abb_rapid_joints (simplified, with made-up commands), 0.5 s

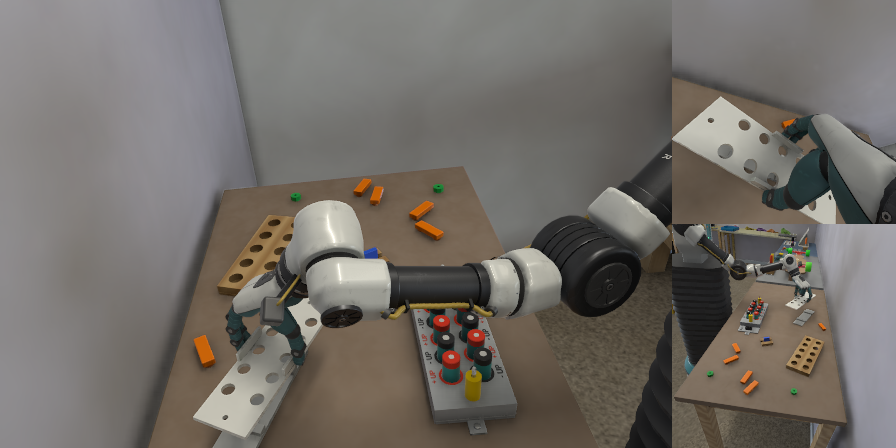R joints 43 -6 64 -28 -77 38, 649 -240 127, 0 0 -100, 80 -60 0, 72, tips 15 4 125, 23 91 125, 6 91 125, -10 42 56, -22 42 51. Torso joints 376. Base. Camera 611 304 667, -11 -83 -55, -98 20 -10
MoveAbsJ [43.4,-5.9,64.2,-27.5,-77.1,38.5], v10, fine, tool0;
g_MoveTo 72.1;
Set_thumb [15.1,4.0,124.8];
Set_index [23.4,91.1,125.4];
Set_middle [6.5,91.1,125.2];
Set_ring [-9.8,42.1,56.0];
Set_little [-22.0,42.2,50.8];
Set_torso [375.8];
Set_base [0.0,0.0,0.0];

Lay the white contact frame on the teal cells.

MoveAbsJ [42.9,-5.9,65.3,-27.4,-77.6,38.2], v150, fine, tool0;
g_MoveTo 57.1;
Set_thumb [16.1,24.4,123.4];
Set_index [22.7,80.4,125.8];
Set_middle [6.3,80.2,124.2];
Set_ring [-9.9,42.3,55.9];
Set_little [-21.4,41.4,51.5];
Set_base [-57.5,-23.7,1.9];
